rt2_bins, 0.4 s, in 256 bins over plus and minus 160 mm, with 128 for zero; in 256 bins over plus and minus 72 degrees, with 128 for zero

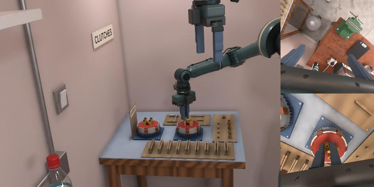R 397 -447 84, 0 0 -100, -92 -38 0, 14. L 516 213 537, 0 0 -100, 0 100 0, 110. Base. Camera 823 1022 724, -14 -94 -31, -98 18 -9

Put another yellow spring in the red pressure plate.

0 128 128 122 127 128 128 187 128 128 128 128 128 128 0 128 128 128
